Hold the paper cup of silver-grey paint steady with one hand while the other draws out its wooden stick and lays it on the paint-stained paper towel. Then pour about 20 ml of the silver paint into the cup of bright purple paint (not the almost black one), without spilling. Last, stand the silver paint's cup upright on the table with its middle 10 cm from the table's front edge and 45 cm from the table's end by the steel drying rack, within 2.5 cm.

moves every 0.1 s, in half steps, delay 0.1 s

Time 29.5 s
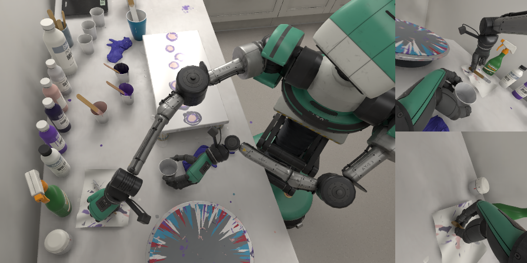C559 R444721306497595532422518441003t515535624i524552626m507554625r490543556l478542551e503658380 L489714336414547520522500598054t515489624i521419626m504420626r488425621l473409609e612692314

R500496500t500487500i501519501m500515500 Lt500512500i500487500m500486500r500483501l499490495
R500488500t500483500i500520500m500518501r500498507l501498506 Lt500512500i500487500m500486500r500483500l499490495
R500480500t500482500i499517499m500519501e499484502 Lr500489500l499493497
R502472501t500481500i499516499m500518500r500500503l500500503
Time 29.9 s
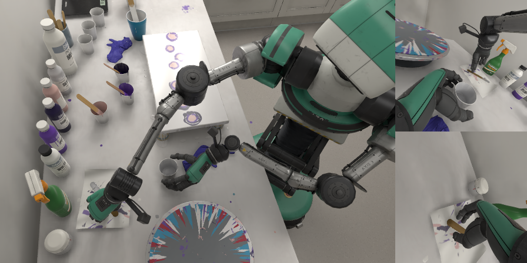C559 R444720306497595532422518440035t515521624i525572626m507571625r490541561l479540556e503658380 L489714336414547520522500598080t515501624i521406626m504406626r488407622l473402605e612692314

R502466501t500481500i499517500m500518500r500500502l500500502 L504496500l499498499
R503458503498500499500t500481500i500518500m500518500r500500502l500500502 L514486498l500501500
R506454507495502498500t500485500i500514500m500515500 L527470492l500502501
R516456522487504494500t500493500i500509500r500500502 L544454489l500503501
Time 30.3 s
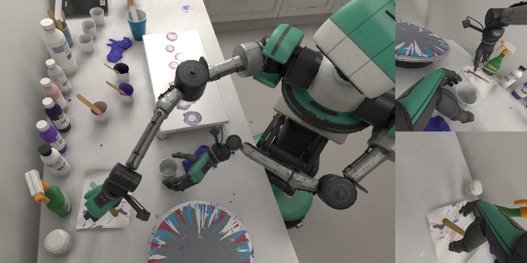C559 R444713306497595531422517440081t515498625i524594626m507594626r490541565l478539559e503654381 L491712336414547520522499598084t515503624i521404626m504404626r488404622l472400605e612692314

R528462536477508492500r500499501 L554444491l500504502e532488457
R537470549470510489500t500501500i500501500 L558446512498500499500l500502501e524488469
R543478556465512485500 L559452535499500497500e514492482
R546482560463512484500 L568460525498498495500e520498480
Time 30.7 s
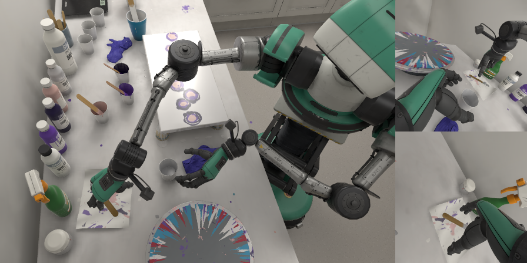C559 R450706313504599515419512442091t515494625i524600626m507600625r490540566l478540559e497651398 L502702337414547519522500598084t515503624i521404626m504404626r488403622l472403606e618690306

R546484560463512484500 L578464493499496493500e535494465
R547482558465512485500 L583460451500496491500e557486449
R549482557465512485500 L586452424499498493500e575480439
R549484557463512484500 L587448412497498492500e587474438
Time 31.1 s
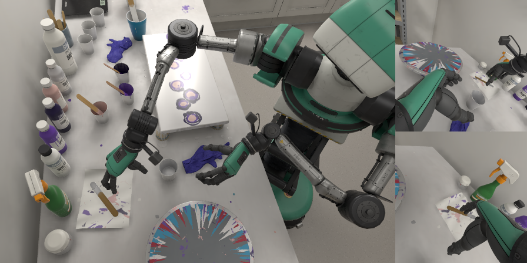C559 R459702324514598489415506447091t515494624i524600626m507600625r490540566l478540559e495652423 L517694333416552517520499598084t515503624i521404626m504404626r488403622l472403606e625689300

R547486558463512484500 L588448410497498492500e592470444
R545484557463510484500 L586446409499498493500e596466451
R547486558463510484500 L586448409499496493500e602464457
R547486558465512485500 L586448409499496493500e604462467
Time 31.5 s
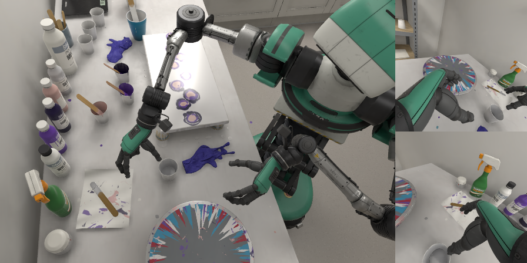C559 R469699335522590463412502453091t515494624i524600626m507600625r490540566l479540559e502654445 L536684315419556515518500598084t515503624i521404626m504404626r488403622l472403606e644683289

R546484555464512487500 L586446409499498493500e609458476
R542488549468510488500 L588448410499498493500e611458486
R536490542473508488500 L586448409497496492500e609456496
R527490534478506490500 L583450412497496492500e605456505
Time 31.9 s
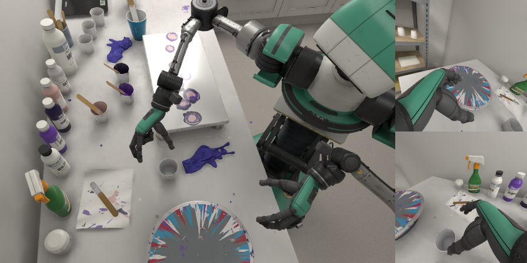C559 R478695345526577441409500460091t515494624i524600626m507600625r490540566l479540559e514656463 L554673297421560513516500599084t515503624i521404626m504404626r488403622l472403606e666675284

R521494527484504493500 L578452416499498493500e599458513
R511498514491502496500 L567460431501498494500
L551468448500498496500
R500502500 L526484470
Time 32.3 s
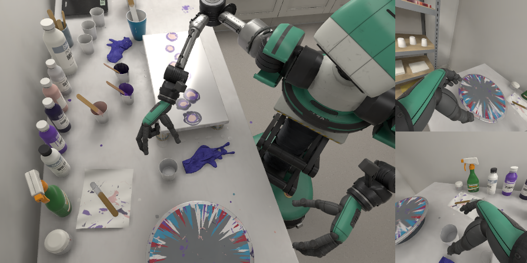C559 R481694349527569433407500462091t515494624i524600626m507600625r490540566l479540559e521656470 L569664281424564511514500599084t515503624i521404626m504404626r488403622l472403606e686667286

L507494488
hold
hold
R502512495t500502500i500499500m500497500
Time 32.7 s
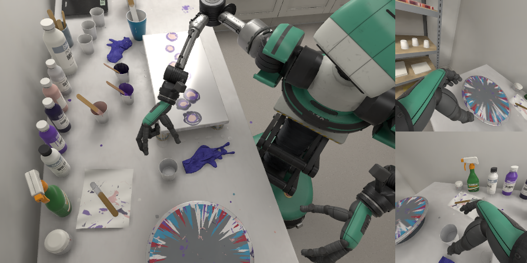C559 R481694349527570434408500462091t515494624i524600626m507600625r490540566l479540559e521656470 L571663279424564511514500599084t515503624i521404626m504404626r488403622l472403606e690665287

R506528487t500505500i500496500m500495500
R509544480
R510550476t500504500m500495500
R511548474t500504500i500497500m500495500
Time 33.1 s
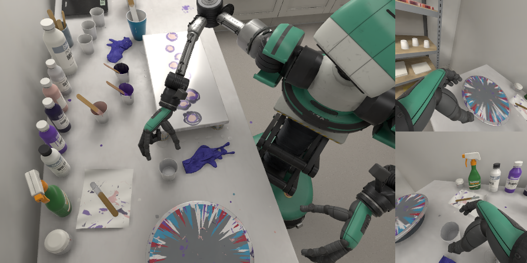C559 R482701346527570434408500462082t515498625i524596626m507595625r490540566l479540559e519656468 L571663279424564511514500599084t515503624i521404626m504404626r488403622l472403606e690665287

R510544476t500504500m500495500
R510540478t500504500i500497500m500495500
R509536480t500504500i500497500m500495500
R507528484t500504500m500495500
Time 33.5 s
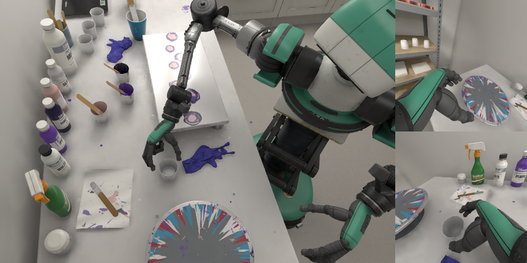C559 R485710341528570434408500462073t515503625i524593626m507589625r490540566l479540559e514657464 L571663279424564511514500599084t515503624i521404626m504404626r488403622l472403606e689665287

R506520487t500504500i500497500m500495500
R504512495t500504500i500497500m500495500
Rt500504500m500495500
Rt500504500i500497500m500495500
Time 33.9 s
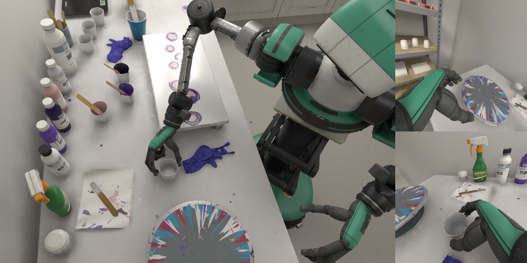C559 R486714339527570434408500462064t515507625i524589626m506583625r490540566l479540559e512658461 L571663279424564511514500599084t515503624i521404626m504404626r488403622l472403606e689665287

R500498500t500504500i500497500m500495500
Rt500504500m500495500
Rt500504500i500497500m500495500
Rt500499500i500497500m500495500
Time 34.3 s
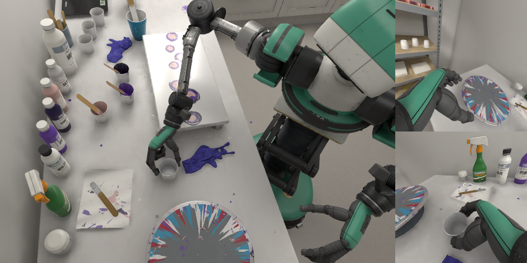C559 R485714339527570434408500462056t515511625i524586626m506577625r490540566l479540559e512658461 L571663279424564511514500599084t515503624i521404626m504404626r488403622l472403606e690665287

Ri500497500m500500499
Ri500496500m500501500
hold
Ri500496500
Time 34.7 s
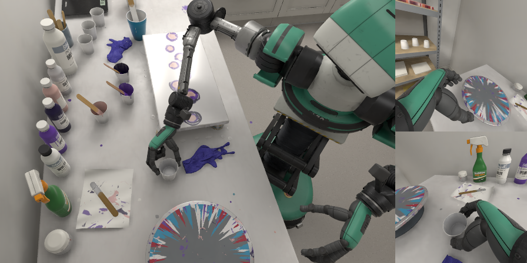C559 R485714339527570434408500462055t515510625i524582626m507577625r490540566l479540559e512658461 L571663279424564511514500599084t515503624i521404626m504404626r488403622l472403606e690665287

Ri500495500
Ri500495500
Ri500494500
Rt500505499i500499499m500497499
